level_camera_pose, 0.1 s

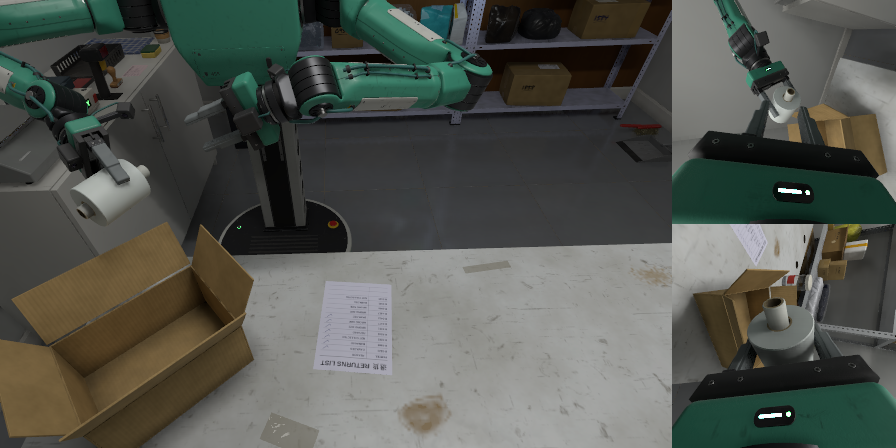R -375 396 514, 63 45 -63, 40 -89 -24, 74. L -239 331 587, -94 33 -5, 34 94 -4, 43. Camera 698, -2 69 73, 100 3 0
R406599378563545437540411476074 L440583397406533495534594496043

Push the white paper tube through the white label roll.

R407600373552554434546417468065 L443581396406533495533594496043
